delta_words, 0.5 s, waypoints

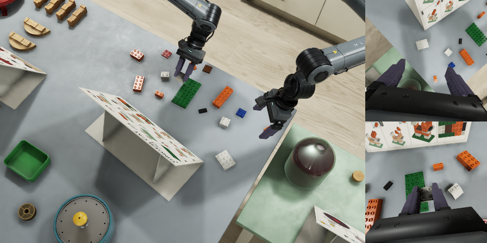R 2 1420 916, -38 71 -60, -85 0 53, 30. L 258 1245 631, -36 93 -7, -10 3 99, 94. Camera 1484, 0 89 45, 100 0 0

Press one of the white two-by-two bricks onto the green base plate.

R right 36 down 18 near 14 ccw 1 close 10 L left 1 up 1 tipaway 0
